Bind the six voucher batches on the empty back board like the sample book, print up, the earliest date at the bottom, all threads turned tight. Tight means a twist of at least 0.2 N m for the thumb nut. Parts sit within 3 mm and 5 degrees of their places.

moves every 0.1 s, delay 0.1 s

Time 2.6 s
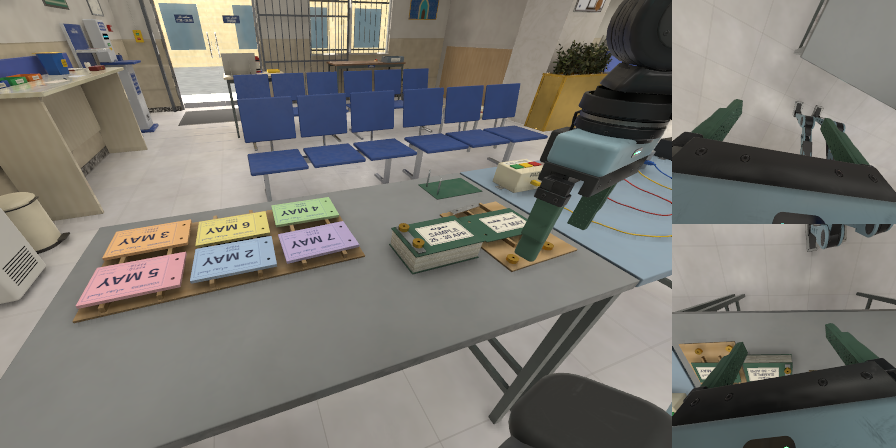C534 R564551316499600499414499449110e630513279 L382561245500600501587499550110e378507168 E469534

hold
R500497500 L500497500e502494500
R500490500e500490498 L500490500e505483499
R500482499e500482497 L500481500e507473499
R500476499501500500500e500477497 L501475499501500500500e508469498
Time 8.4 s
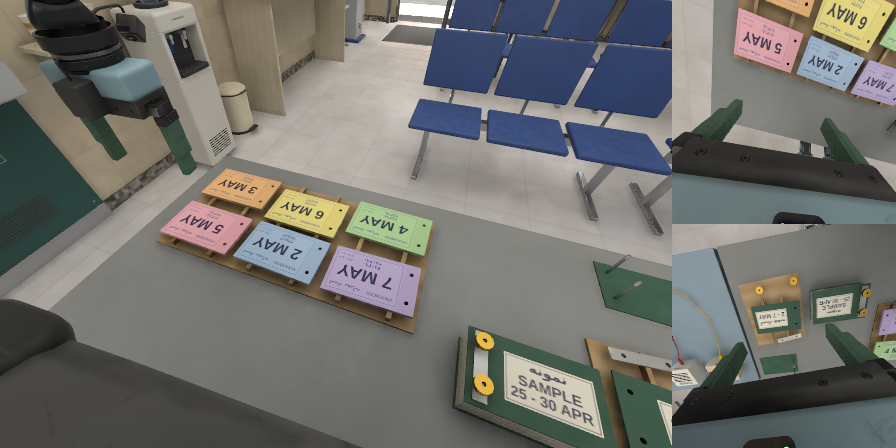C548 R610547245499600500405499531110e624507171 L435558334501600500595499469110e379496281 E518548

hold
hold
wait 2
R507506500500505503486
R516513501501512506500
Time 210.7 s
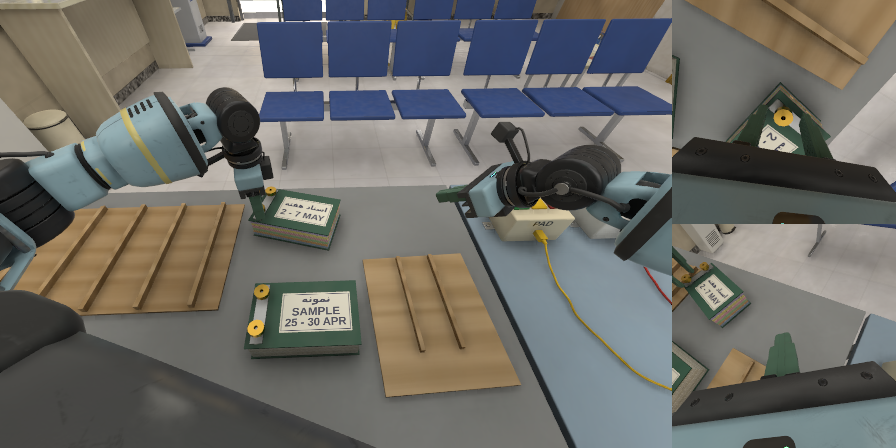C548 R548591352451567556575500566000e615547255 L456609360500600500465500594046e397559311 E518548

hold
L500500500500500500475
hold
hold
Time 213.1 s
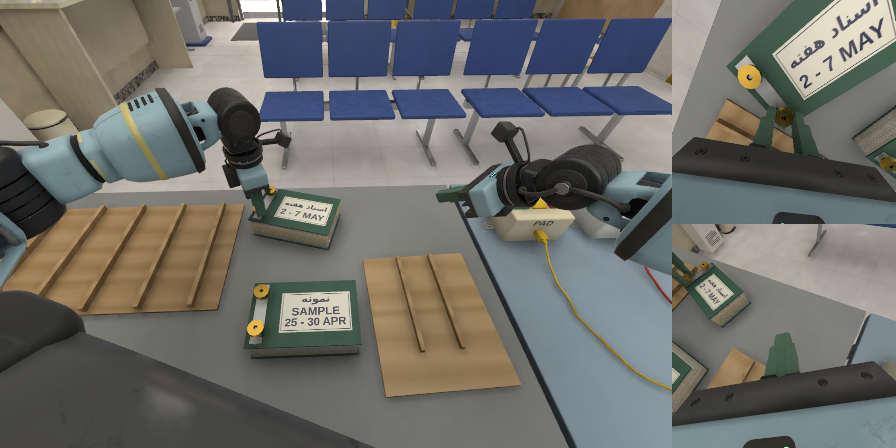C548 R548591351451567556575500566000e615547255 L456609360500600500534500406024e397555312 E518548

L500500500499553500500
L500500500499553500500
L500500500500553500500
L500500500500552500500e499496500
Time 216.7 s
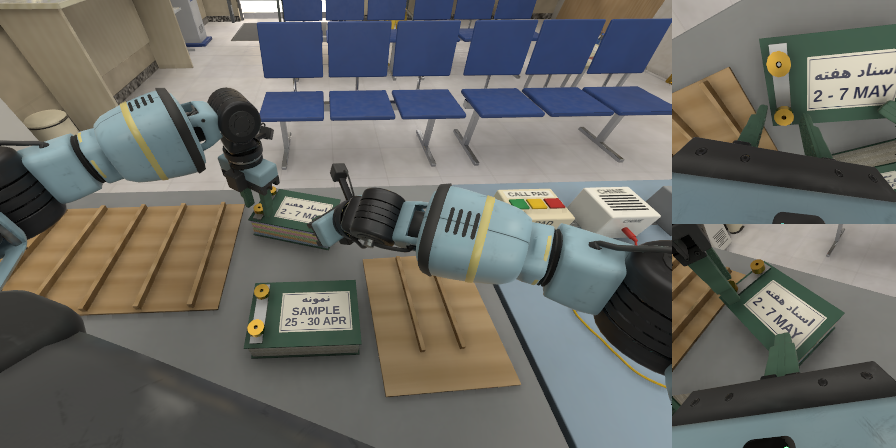C548 R486609351451566557576500565000e576558278 L456609360500600500593500464046e397555312 E518548

L499500501501446500500e500501500
L500500500500446500500
L500500501500445500500
L500501500500446500500
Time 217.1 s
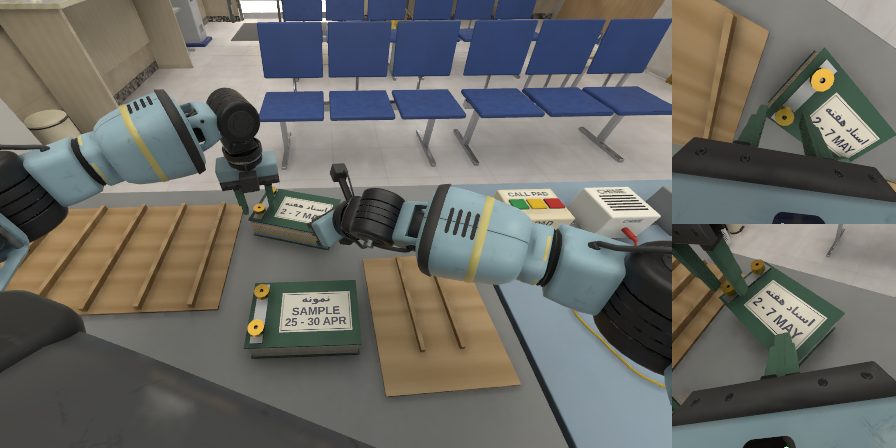C548 R486609351451566557576500565000e576558278 L456609360500600500590500543046e397557312 E518548

L500500501500446500500e500501500
L500500501501446500500
L500500501501445501500
L500501500500446500500e501502500
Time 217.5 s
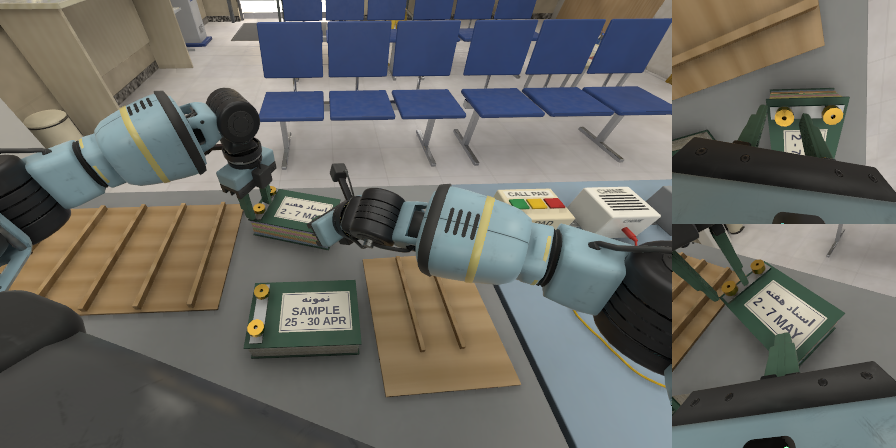C548 R486609351451566557576500565000e576558278 L456609360500600500540500591046e397557312 E518548

L500501500500446500500
L500500501500449500464
L501500500500468500500
L500500500500489500500
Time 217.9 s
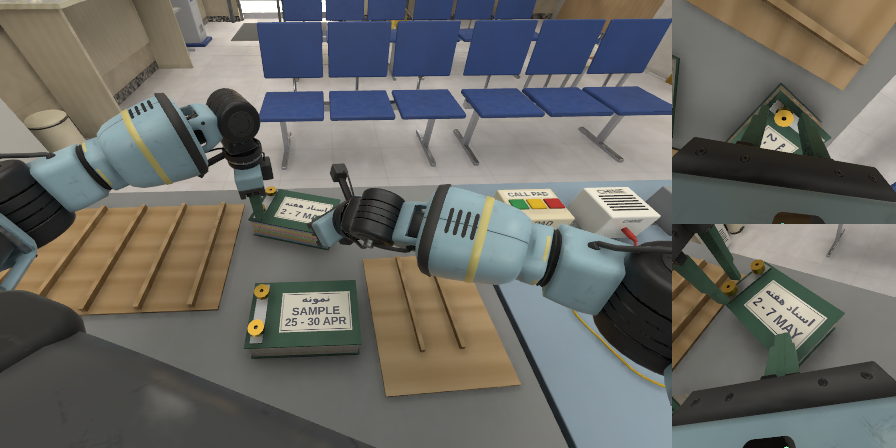C548 R486609351451566557576500565000e576558278 L456609360500600500465500594027e397559311 E518548

L500501500500498500500
L500501500500503500500
L500501500500522500500
L500501500500542500500e499495501
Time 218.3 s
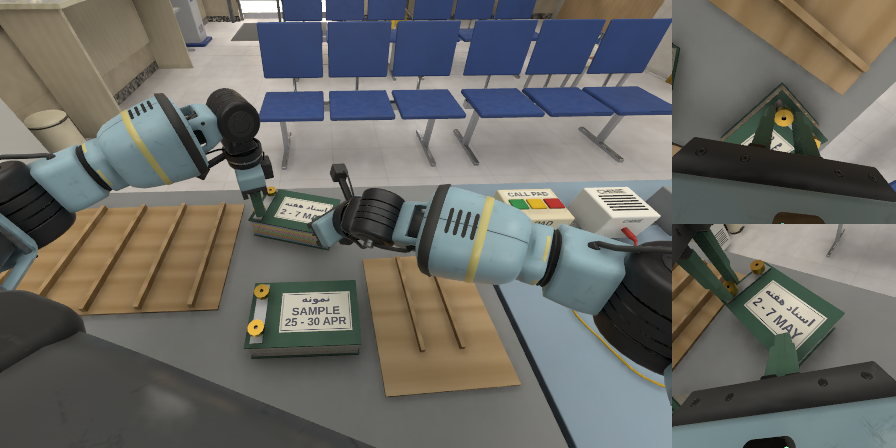C548 R486609351451566557576500565000e576558278 L456609360500600500476500597025e397559311 E518548

L500501500500551500500
L500501500499553500500
L500501500499553500500
L500501500499552500500e500496501
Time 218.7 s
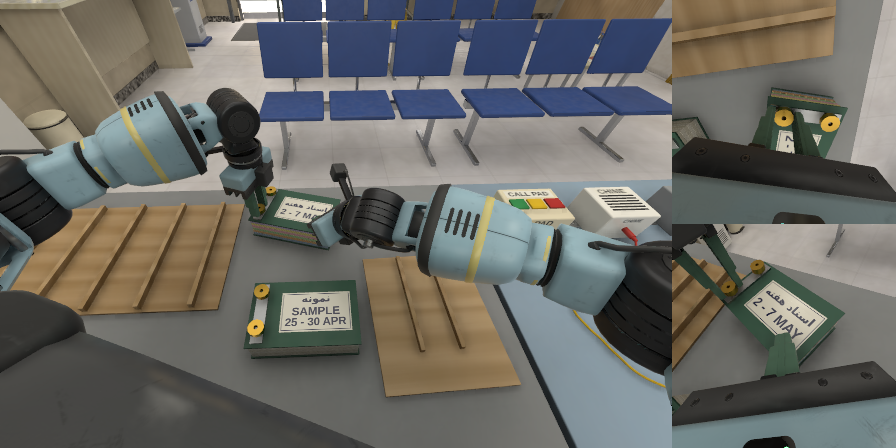C548 R486609351451566557576500565000e576558278 L456609360500600500541500591025e397558312 E518548

L500501500499553500500
L500501500499553500500
L500501500499553500500
L500501500499552500500e500495501
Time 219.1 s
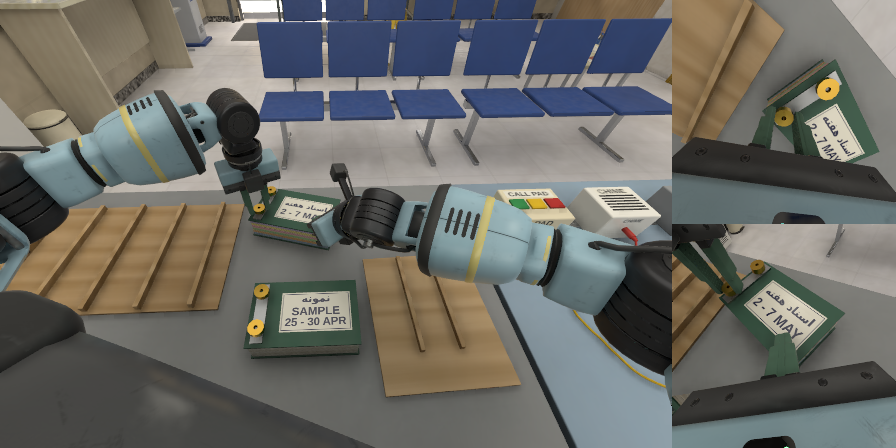C548 R486609351451566557576500565000e576558278 L456609360500600501597499526025e396556312 E518548

L500501500499553500500
L500501500499553501500
L500501500499552501500
L499501500499552501500
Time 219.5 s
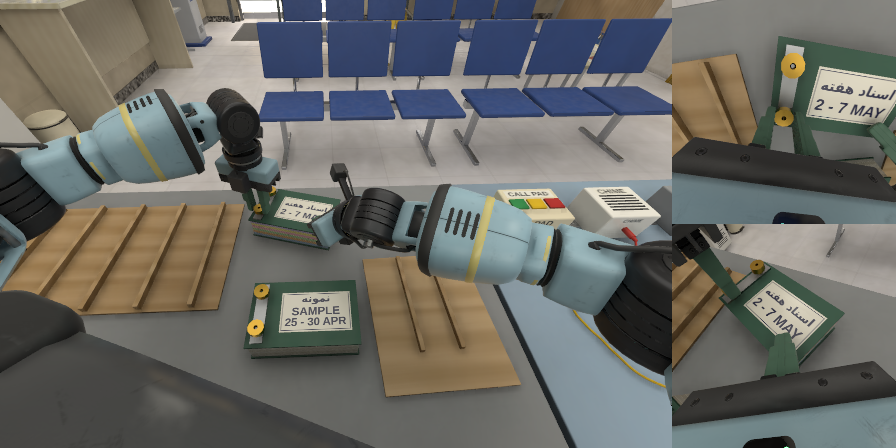C548 R486609351451566557576500565000e576558278 L457609360500600501586500450025e396555312 E518548

L499501500499553501500e501497501
L499501500499553500500
L499501500499552500500
L499501500499552500500e500496501
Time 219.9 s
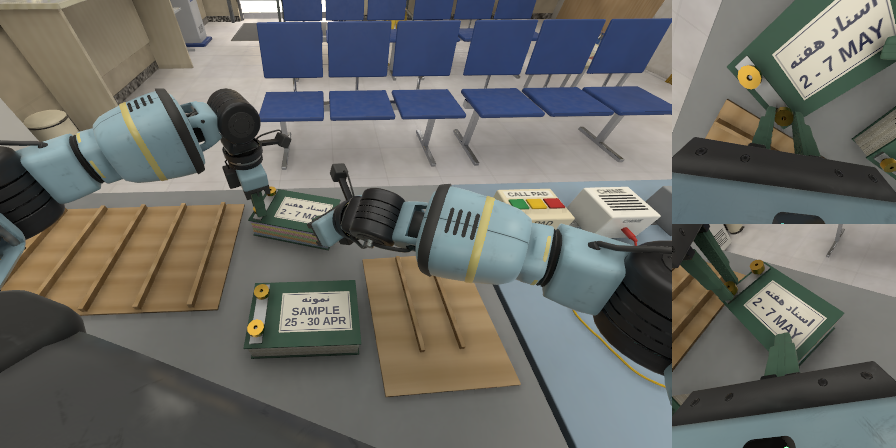C548 R486609351451566557576500565000e576558278 L457609360500600501525500403025e396555312 E518548

L499501500499553500500
L499501500499553500500
L499501501499552500500
L499501501499553501500e501496501
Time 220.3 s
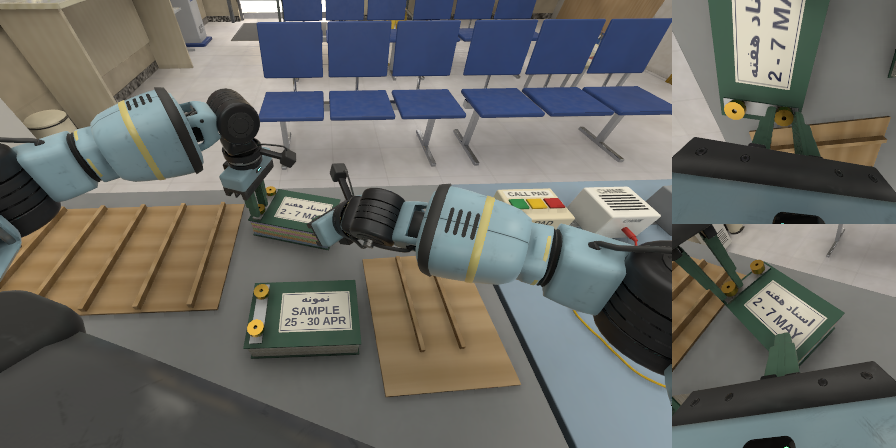C548 R486609351451566557576500565000e576558278 L456609360500600501458501409025e396553312 E518548

L499501501499553501500
L499501501499552501500
L499501501499553501500
L499501501499553501500
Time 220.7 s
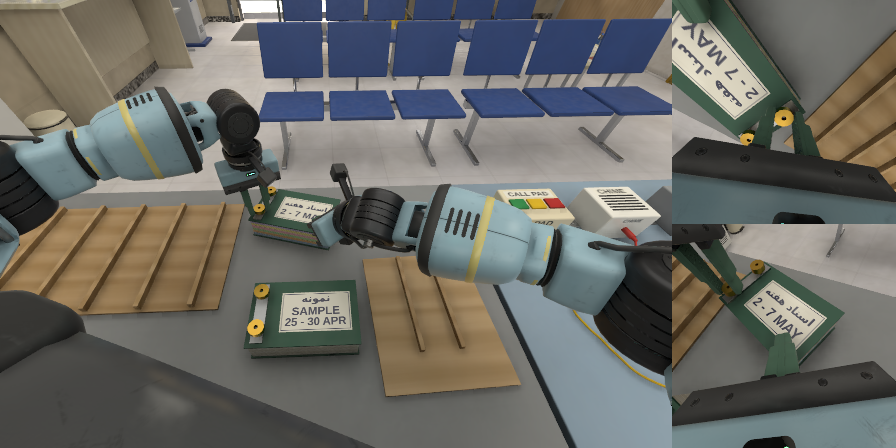C548 R486609351451566557576500565000e576558278 L456609360501600501403501475025e396553312 E518548

L500501501499552501500e501496501
L500501501499552500500
L500501501500553500500
L500501501500549500500
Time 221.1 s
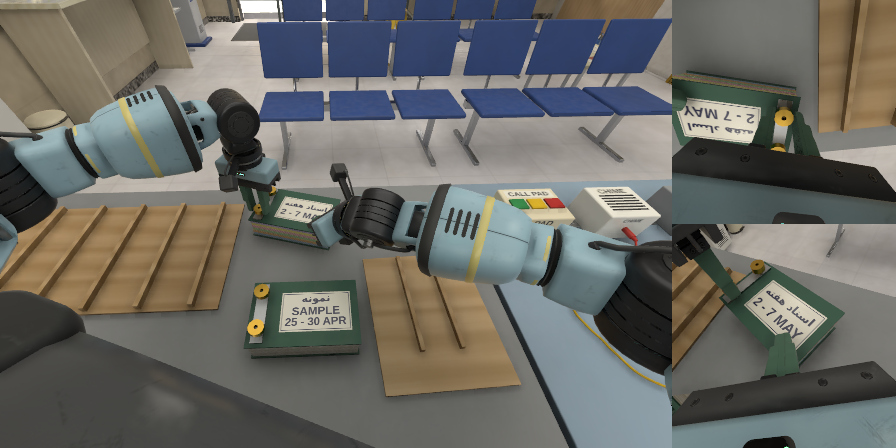C548 R486609351451566557576500565000e576558278 L456609360500600500414500550025e396552312 E518548

L500500501500531500500
L500500501500512500500
hold
hold
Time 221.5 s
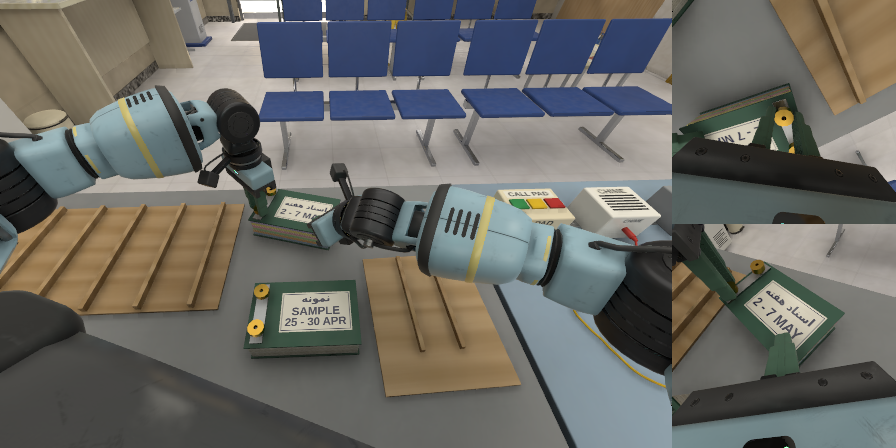C548 R486609351451566557576500565000e576558278 L456609360500600500431500573025e396552312 E518548

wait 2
L500500501500488500521e501497501
L500500501500474500500
L500501500500461500500
L500501500500452500500
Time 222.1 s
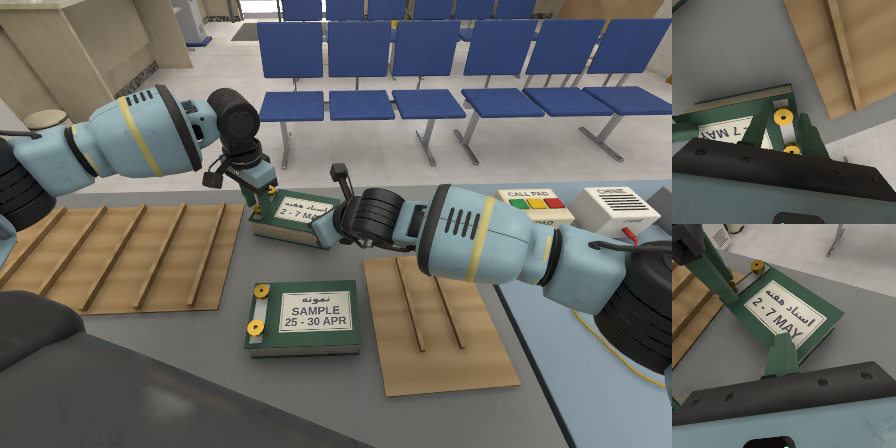C548 R486609351451566557576500565000e576558278 L456609360500600500415500553046e396552312 E518548

L500501500500447501500e502500501
L500500501500446501500
L501500501501445500500
L500501500501445500500
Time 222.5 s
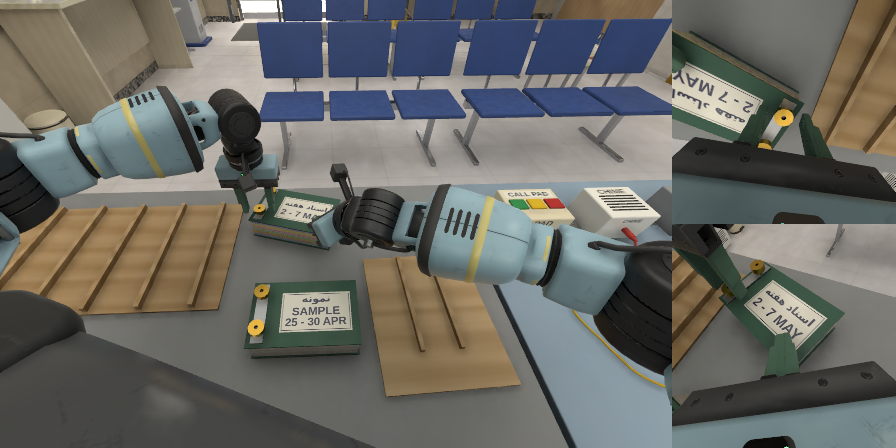C548 R486609351451566557576500565000e576558278 L456609360500600500401500487046e396552312 E518548

L499501500501445500500e500501500
L500501501500446500500
L500500501500446500500
L500501500500446500500
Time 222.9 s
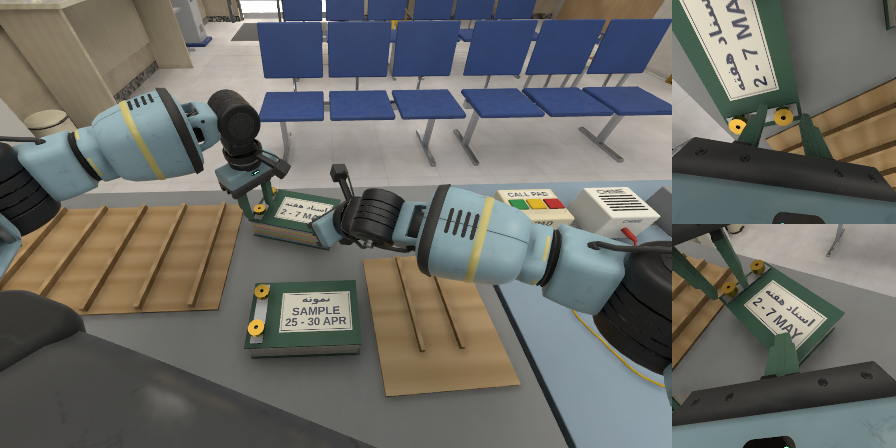C548 R486610351451566557576500565000e576559278 L456609361500600500442500419046e396553312 E518548

L500500500500446500500e499499500
L500501500500445500500
L500500501500445501500
L500500501500446501500
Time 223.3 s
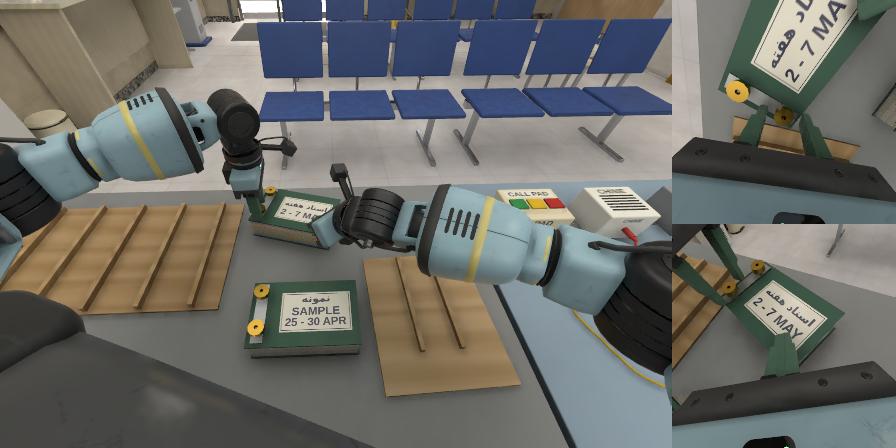C548 R486609351451566557576500565000e576558278 L456609360500600500529500404046e396554312 E518548

L500501501501446500500
L500501500501445500500e499501499
L500500500500445500500
L500500501500446500500
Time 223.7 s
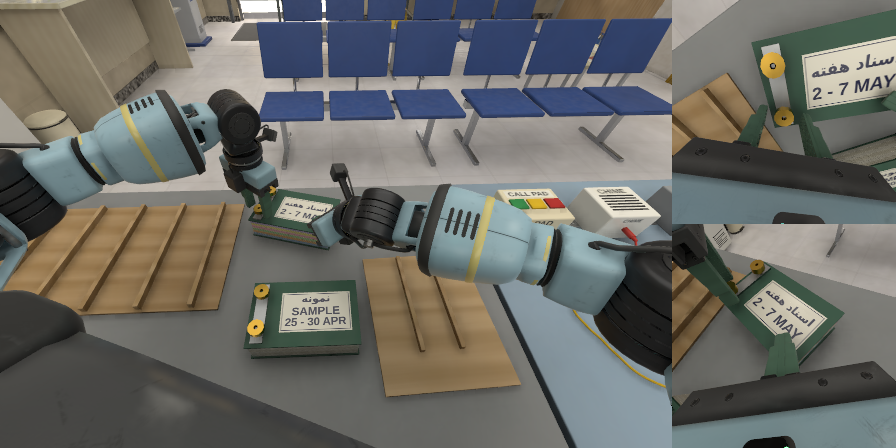C548 R486609351451566557576500565000e576558278 L456609360500600500584500446046e396555312 E518548

L500501501500446500500e500502500
L500501500500445500500
L500500500501445500500
L500500500501446500500
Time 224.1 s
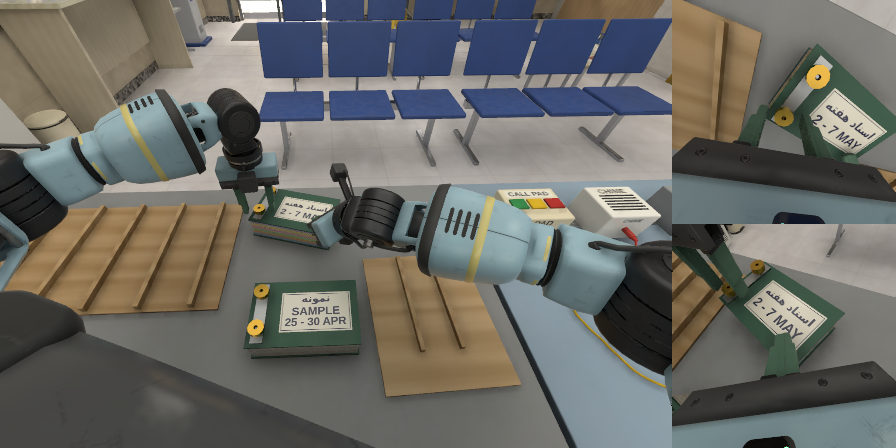C548 R486609351451566557576500565000e576558278 L456609360500600500594500534046e397557312 E518548

L500501501500446500500e501501500
L500501501500445500500
L500500501500445500500
L500501500500446500500
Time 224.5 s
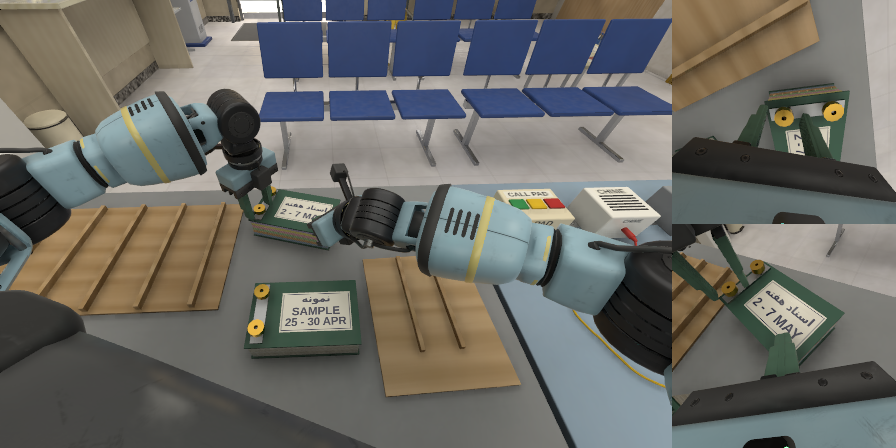C548 R486609351451566557576500565000e576558278 L456609360500600500540500592046e397558311 E518548

L500501500500446501500e500501500
L500500500501449501500
L500500501501468500500
L500500501500489500500
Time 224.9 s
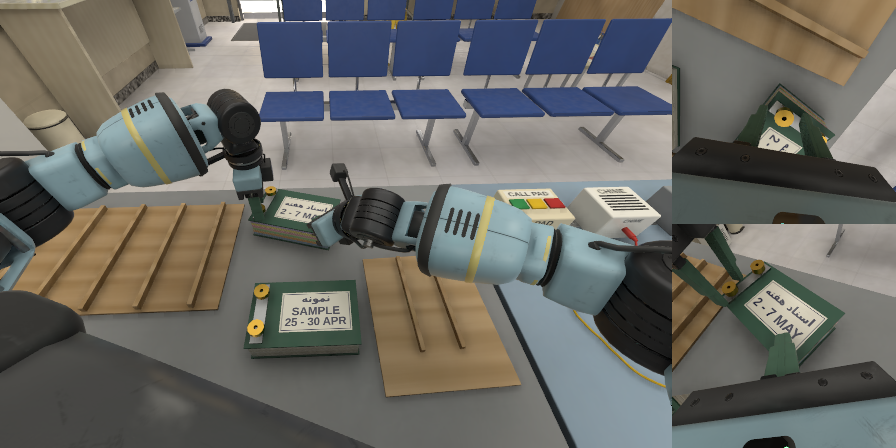C548 R486609351451566557576500565000e576558278 L456609360500600500467500594046e397559311 E518548

hold
L501501500500500500464
hold
hold
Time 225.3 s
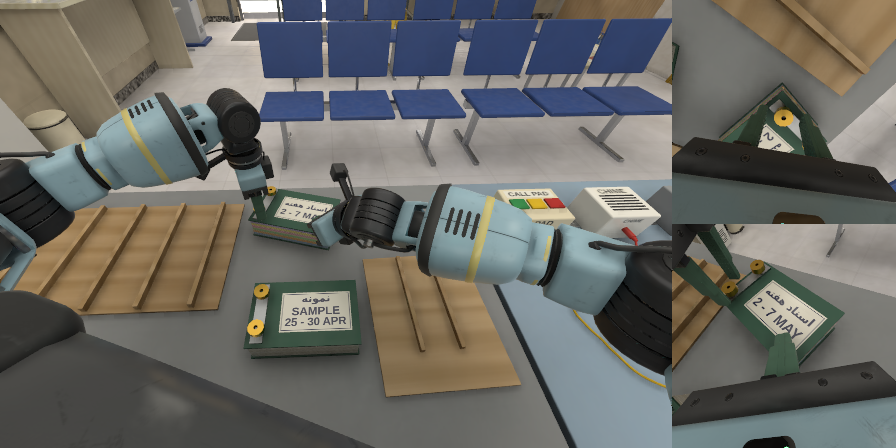C548 R486609351451566557576500565000e576558278 L457609360500600500462500593034e397559311 E518548

hold
hold
hold
L500500501500504500500
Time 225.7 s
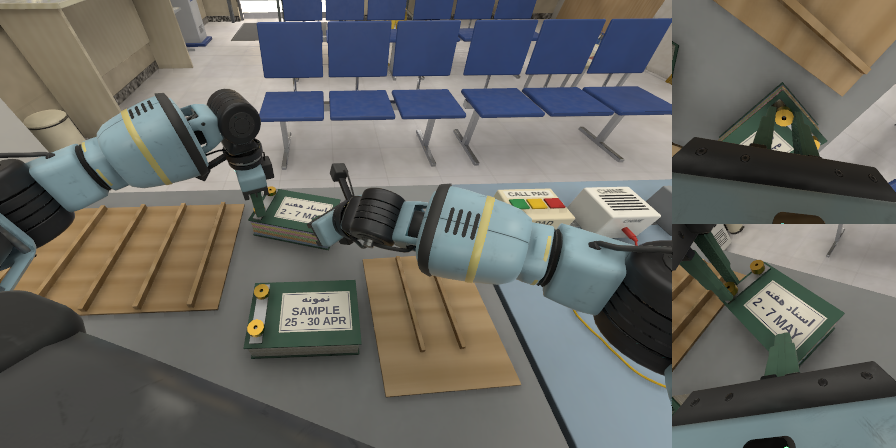C548 R486609351451566557576500565000e576558278 L456609360500600500463500593023e397559311 E518548

L500500501499523500500
L500500501499542500500
L500500501499551500500e499495500
L500500501499553500500
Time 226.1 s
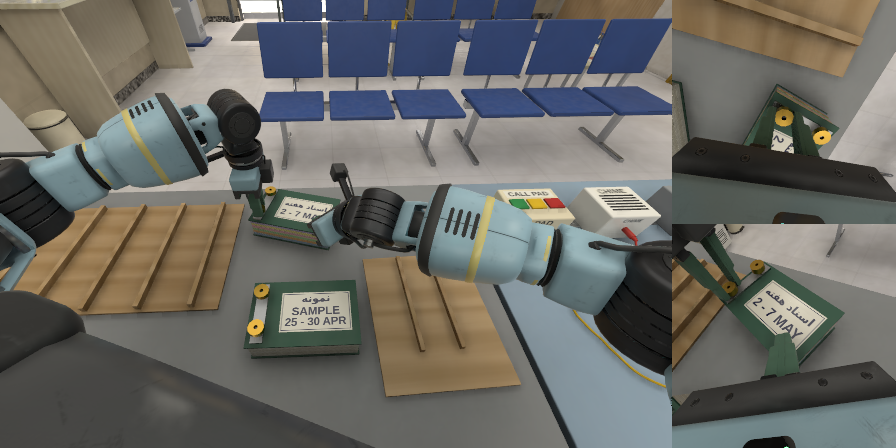C548 R486609351451566557576500565000e576558278 L457609360500600500514500599023e397558312 E518548

L500500501499554500500
L500500501499554500500
L500500501499554500500e500495501
L500500501499554500500
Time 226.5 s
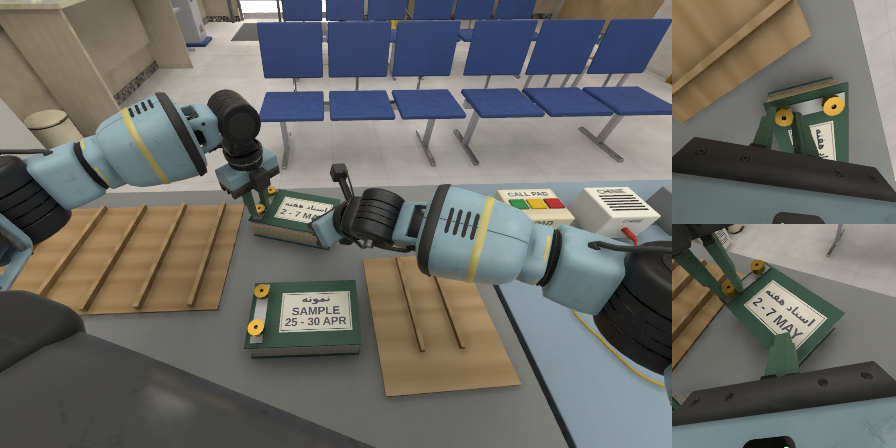C548 R486609351451566557576500565000e576558278 L457609360500600501581499559023e397557312 E518548

L500500501499554500500
L500500501499554500500
L500500501499555500500
L500500501499554500500e500495501
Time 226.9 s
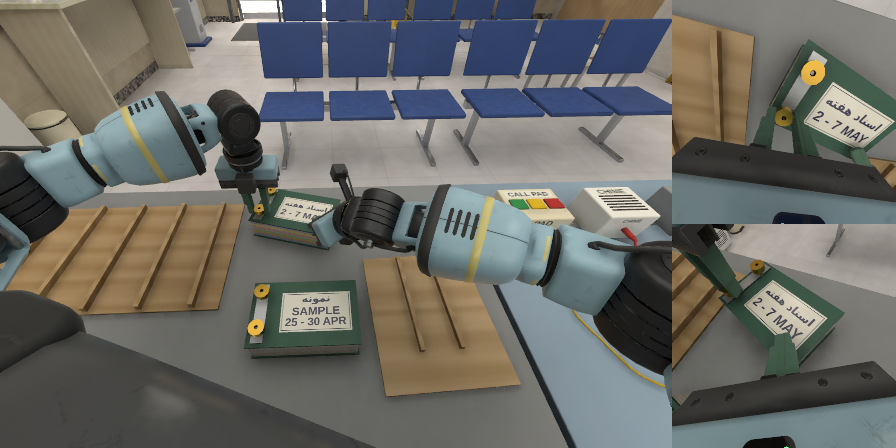C548 R486609351451566557576500565000e576558278 L457609360500600500598500482023e397556312 E518548

L500500501499554500500
L500500501499554500500
L500500501499554500500
L500500501500554500500e500495501
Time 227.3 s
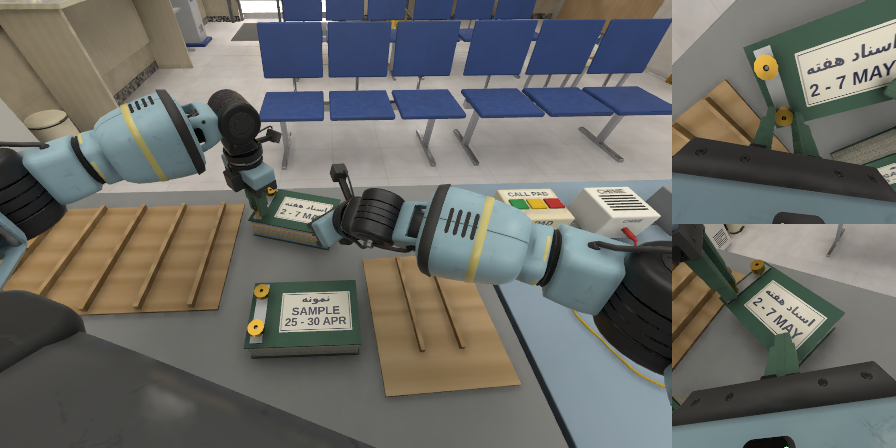C548 R486609351451566557576500565000e576558278 L456609360500600500555500417023e397555312 E518548

L500500501500554500500
L500500501499554500500
L500500500499554500500
L500500500499554500500
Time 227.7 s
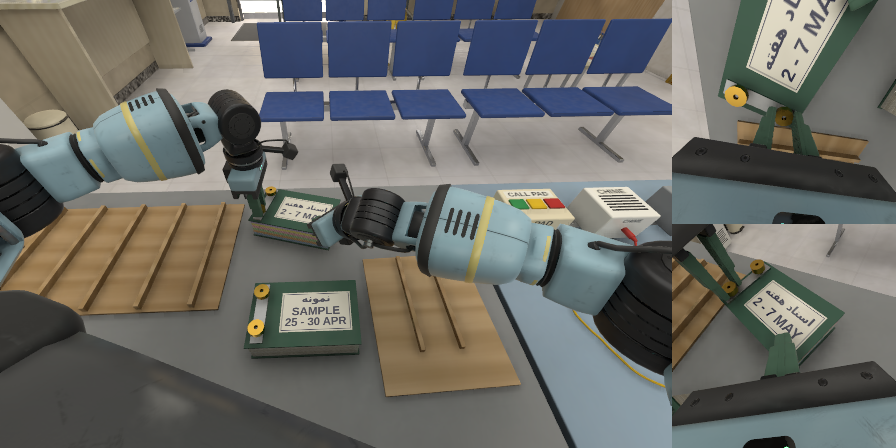C548 R486609351451566557576500565000e576558278 L456609360500600501479501402023e396554312 E518548

L500500500499554500500e500496501
L500500500499554500500
L500500500499555500500
L500500500499555500500
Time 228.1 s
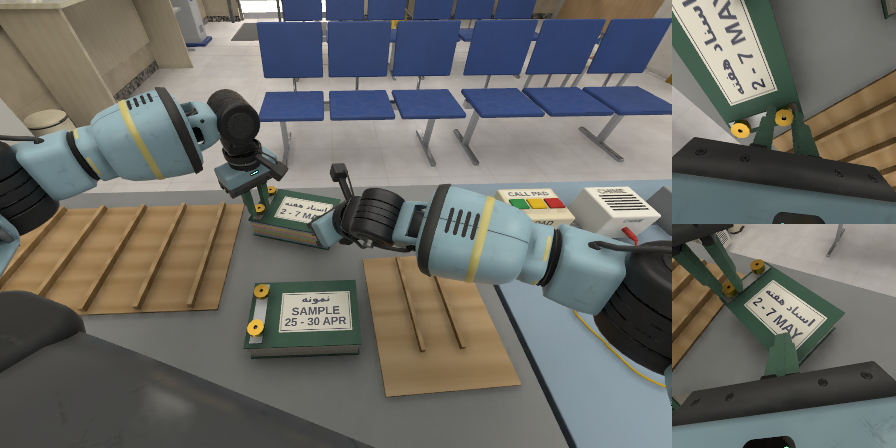C548 R486609351451566557576500565000e576558278 L456609360500600501415501448023e396553312 E518548

L500500500499554500500e501496501
L500500500499555501500
L500500500499555501500
L500500500499551500500
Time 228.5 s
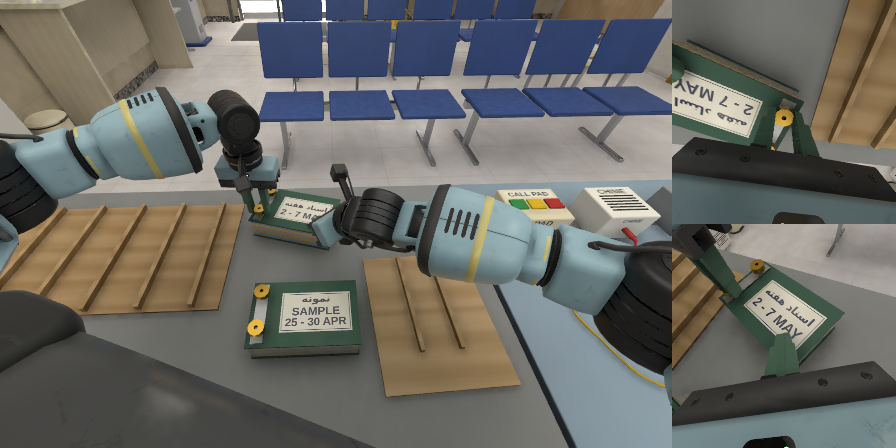C548 R486609351451566557576500565000e576558278 L456609360500600500403500525023e396552312 E518548

L500500500499532500500
L500500500500512500500
hold
hold
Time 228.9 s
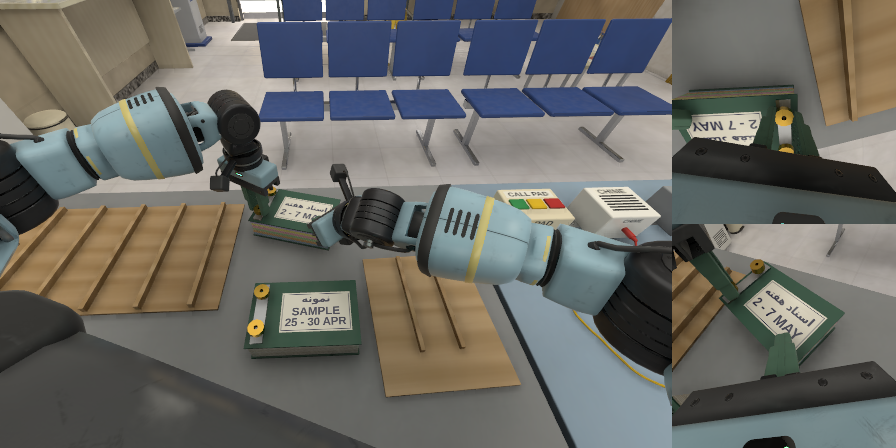C548 R486609351451566557576500565000e576558278 L456609360500600500414500551023e396552312 E518548

L500500500499515500500
L500500500499527500500e501497501
L500500500500521500500
L500500500500509500500
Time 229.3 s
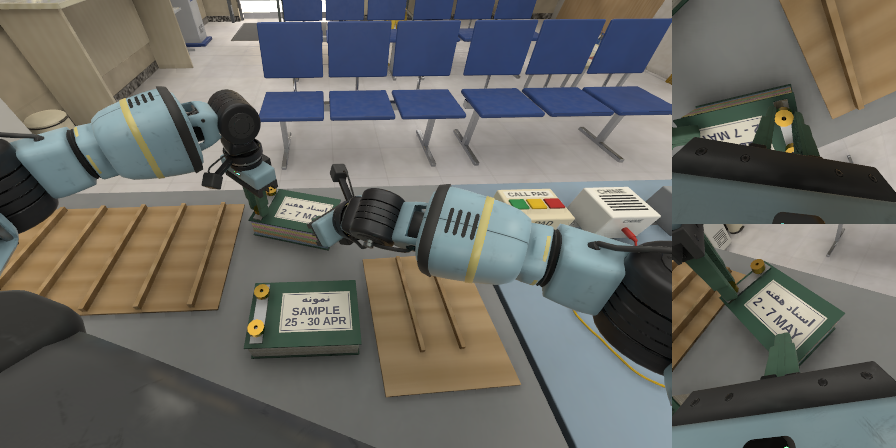C548 R486609351451566557576500565000e576558278 L456609360500600500429500570024e396552312 E518548

hold
hold
L500500500500490500522
L500500500500478500500
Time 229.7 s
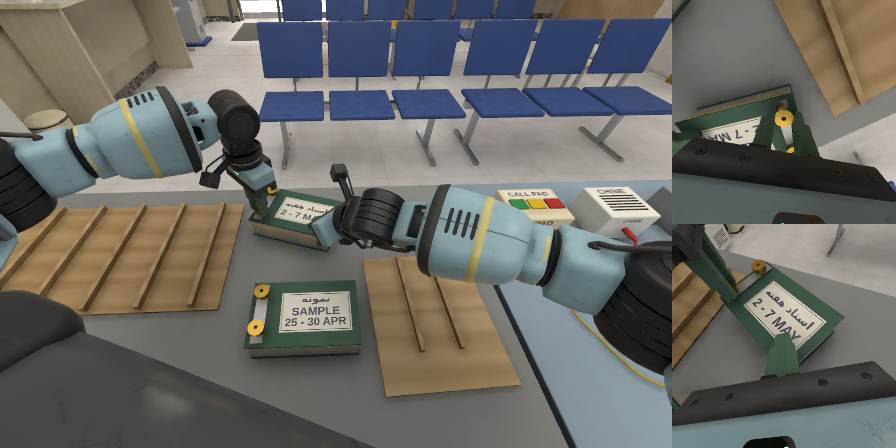C548 R486609351451566557576500565000e576558278 L456609360500600500428500570026e396552312 E518548

L500500500500466500500
L500501501500458501500e502500501
L500501501500455501500
L500500501500455500500
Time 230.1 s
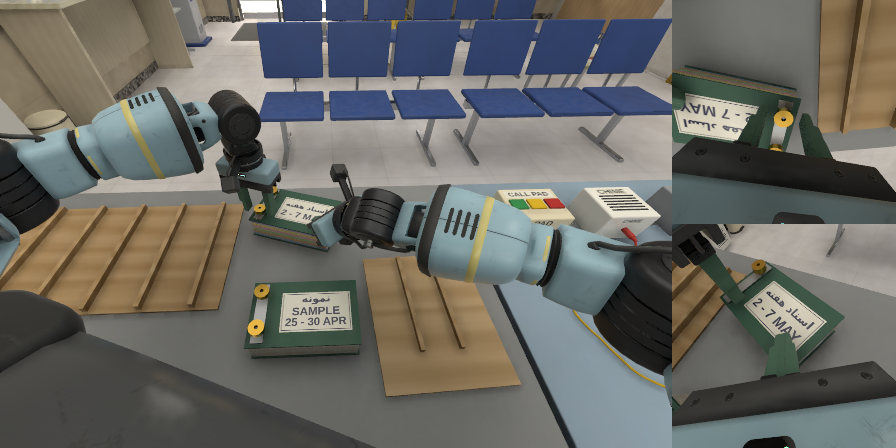C548 R486610351451566557576500565000e576558278 L457609360500600500401500514046e396552312 E518548

L499500500500455500500e499500500
L499500501501454500500
L500500501501454500500
L500500500500457500500
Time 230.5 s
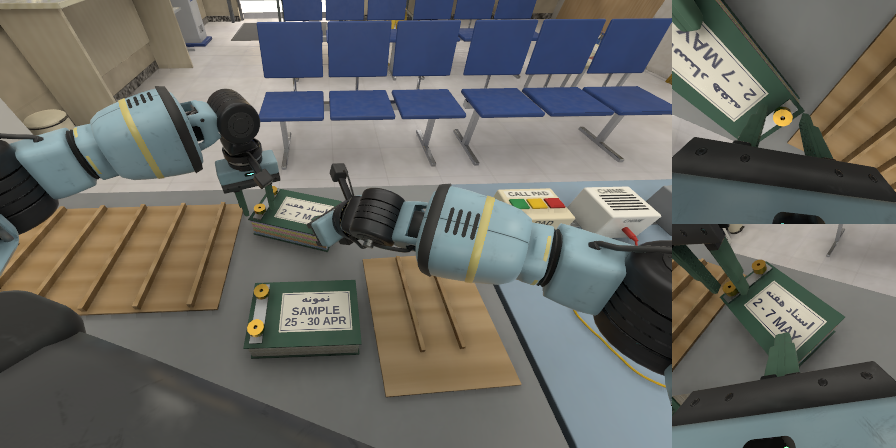C548 R486609351451566557576500565000e576558278 L456609360500600500414500449046e396553312 E518548

L500501500500473500500
hold
L500500501500499500500
L500500501500500500464
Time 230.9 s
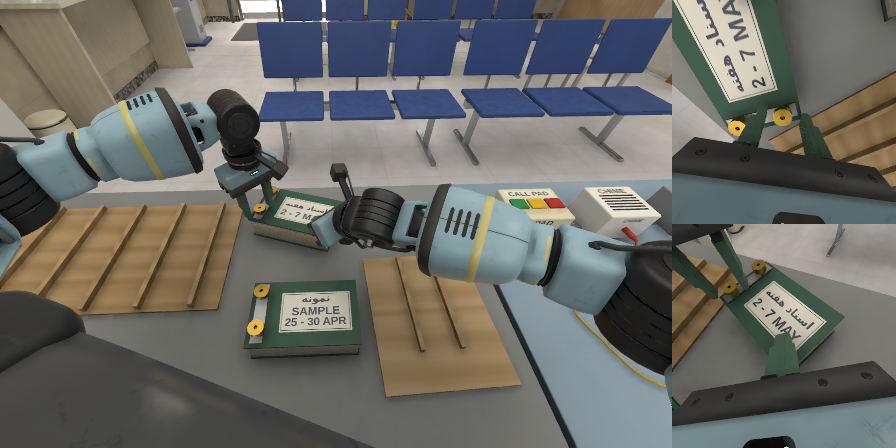C548 R486609351451566557576500565000e576558278 L456609360500600500429500430046e396553312 E518548

hold
hold
hold
L500501500499503500500
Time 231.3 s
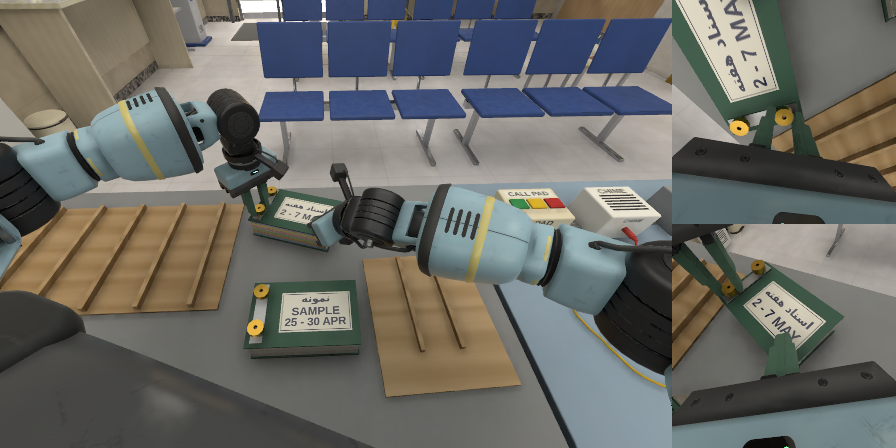C548 R486609351451566557576500565000e576558278 L456609360500600501429501430024e396553312 E518548

L500501500499518500500
L500501500500534500500e499495500
L500501500500542500500
L500501500500544500500
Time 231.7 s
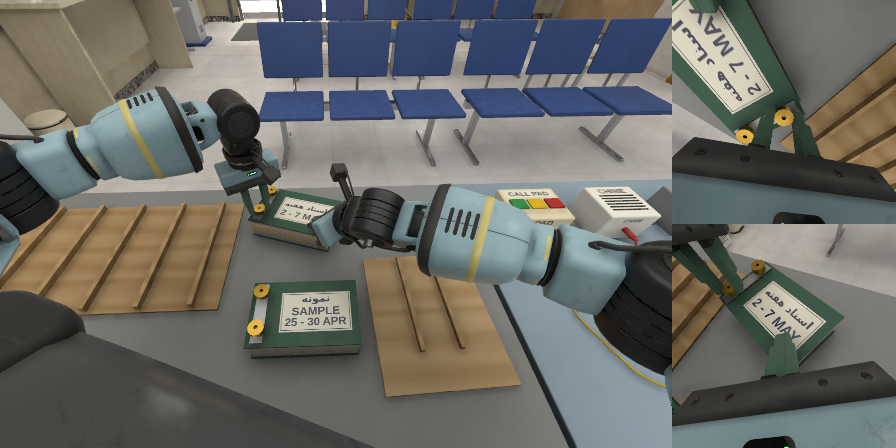C548 R486609351451566557576500565000e576558278 L456609360500600501410501456025e396553312 E518548

L500501500499543500500
L499501501499543500500
L500501501500543500500
L500500500500541500500e499495500
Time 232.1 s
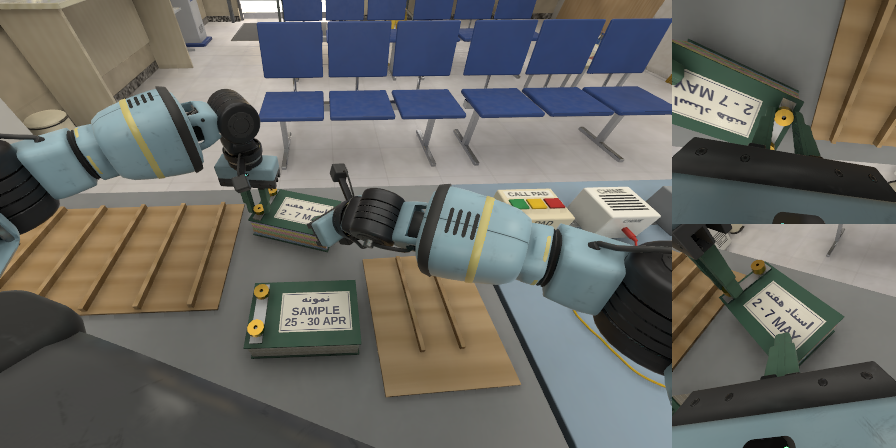C548 R486609351451566557576500565000e576558278 L456609360500600500403500524025e396552312 E518548

L500500500500527500500
hold
hold
hold
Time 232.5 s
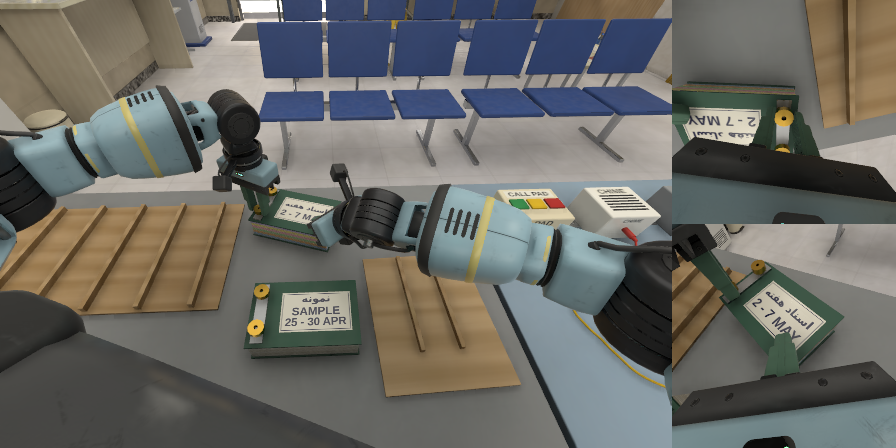C548 R486609351451566557576500565000e576558278 L456609360500600500411500546024e396551312 E518548

L500500501500515500500
L500500501500527500500
L500500500500520500500
hold
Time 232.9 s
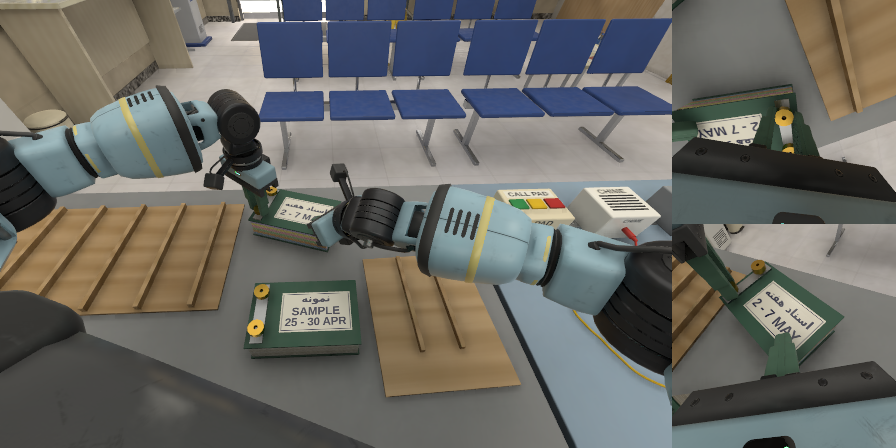C548 R486609351451566557576500565000e576558278 L456609360500600500425500566023e396551312 E518548

hold
R501503499 L500500500500502500515
R501500499
R501490500 L500497500
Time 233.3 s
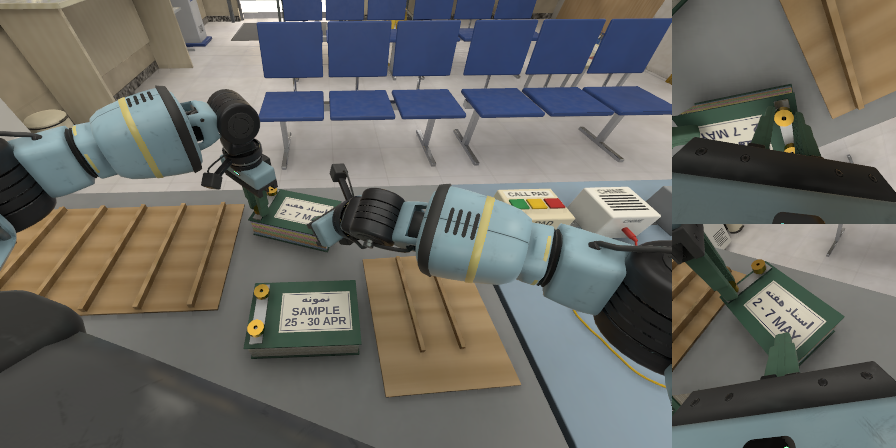C548 R486609351451567557576500565000e576558278 L456609360500600500426500567038e396551312 E518548

R501479501500500500540 L500492500
R500468501 L500482500
R500463500e504476502 L500473500500500500540
R500467500e502477502 L500464501500500500540
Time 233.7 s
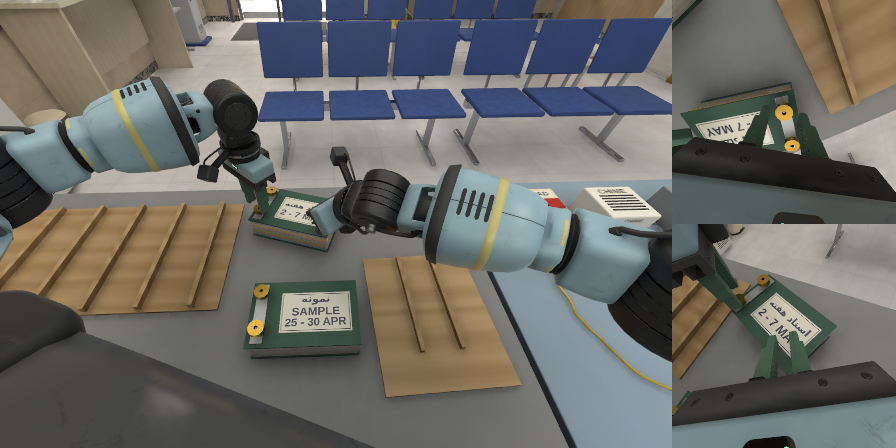C548 R486599351451566557576500565024e577554278 L456604360501600501426500567045e396550312 E518548

R500477500 L500461500499500500528
R500489500 L500465500
R500497500 L500474500
L500485500
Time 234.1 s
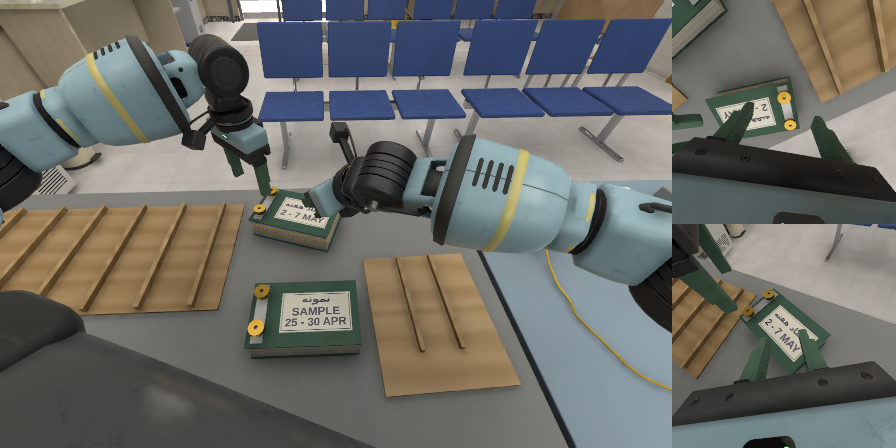C548 R486591351451567556576500565040e578547279 L456587360501600500426500567080e396543313 E518548

L500494500
hold
hold
hold
